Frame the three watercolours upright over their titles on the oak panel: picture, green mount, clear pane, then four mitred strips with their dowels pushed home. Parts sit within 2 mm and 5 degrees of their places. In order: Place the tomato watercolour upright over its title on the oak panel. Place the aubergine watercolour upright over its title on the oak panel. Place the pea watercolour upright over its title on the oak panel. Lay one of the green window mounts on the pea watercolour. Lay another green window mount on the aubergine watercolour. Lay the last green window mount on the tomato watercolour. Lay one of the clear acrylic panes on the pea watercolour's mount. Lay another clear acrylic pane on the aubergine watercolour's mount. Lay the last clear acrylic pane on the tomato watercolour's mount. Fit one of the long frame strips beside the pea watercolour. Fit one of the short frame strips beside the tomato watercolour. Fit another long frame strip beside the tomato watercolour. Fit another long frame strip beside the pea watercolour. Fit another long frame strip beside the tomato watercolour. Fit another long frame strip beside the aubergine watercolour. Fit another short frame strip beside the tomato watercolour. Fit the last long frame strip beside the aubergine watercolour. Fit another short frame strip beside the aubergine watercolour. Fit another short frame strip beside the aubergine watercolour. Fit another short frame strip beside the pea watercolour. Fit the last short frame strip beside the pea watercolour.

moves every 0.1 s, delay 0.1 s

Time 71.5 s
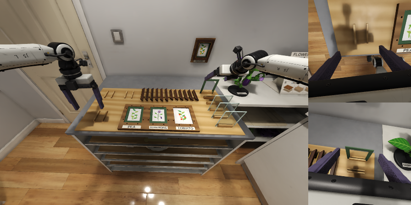C543 R601587400502572569600500497116e610527280 L416597343501599490600500506115e387517281 E503543

R500515507
R500520510
R500519511
R500516509
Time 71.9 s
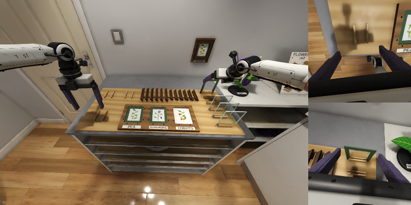C543 R601595404502572569600500497112e606532283 L416597343501599490600500506115e387517281 E503543

R500510506501500499500
R501505504
hold
hold
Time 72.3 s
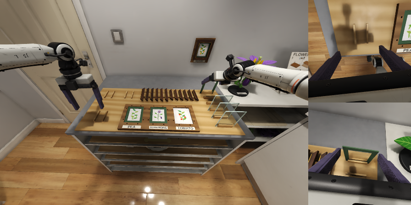C543 R601598406503572570600500497112e603534285 L416597343501599490600500506115e387517281 E503543

hold
R500500500500500500478
hold
hold
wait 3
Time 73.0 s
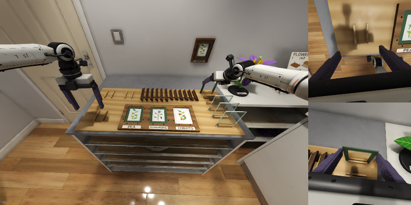C543 R601598406503571570600500497099e603534285 L416597343501599490600500506115e387517281 E503543

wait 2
R500494500
R499488500
R494480500500501501500
R486476500500502502500
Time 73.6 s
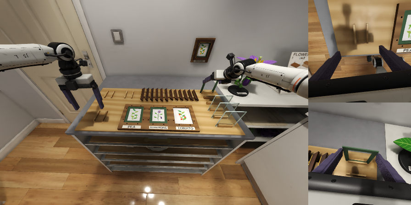C543 R600595406503572570600500497099e604532285 L416597343501599490600500506115e387517281 E503543

R472479501499504504500e491482503
R458485502500506506500e485482508
R450489501500507507500
R450491499500509509500
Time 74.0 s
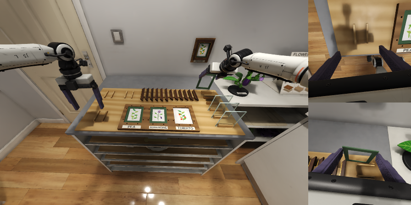C543 R586586406503572570599507489099e598524287 L416597343501599490600500506115e388517281 E503543

R456494494500513513500
R465497487500517517500
R476500480500521522500
R484502474500525526500
